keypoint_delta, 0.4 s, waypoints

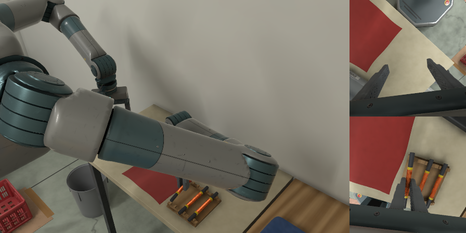R -23 855 791, 0 100 0, 82 0 -57, 12. L -274 768 1021, 0 100 0, -100 0 -7, 99. Base. Camera 916, -4 58 81, 100 6 0

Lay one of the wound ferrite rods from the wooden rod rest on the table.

R474492551498499484499499514 L500500500 B500500500
